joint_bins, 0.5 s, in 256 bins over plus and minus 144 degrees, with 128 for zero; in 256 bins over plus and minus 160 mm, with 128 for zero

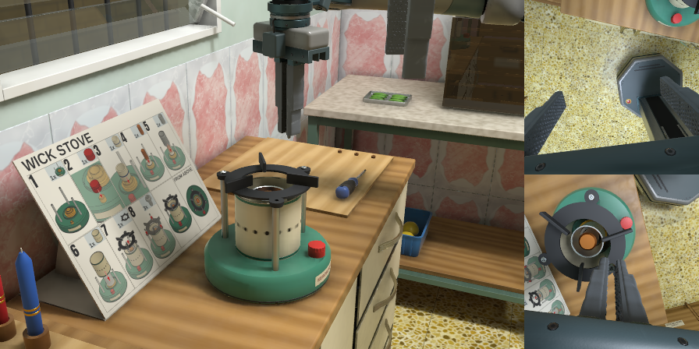R joints 92 10 -81 92 93 -100 -142, 574 44 1153, -1 -1 -100, -70 71 0, 10. L joints 122 55 -88 122 -59 103 -108, 436 275 1318, 0 0 -100, 0 -100 0, 128. Torso joints 824. Base. Camera 563 993 1455, 6 -92 -38, -100 -6 0

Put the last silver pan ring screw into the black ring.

123 125 125 124 123 132 119 14 128 128 128 128 128 128 128 255 128 128 128 128
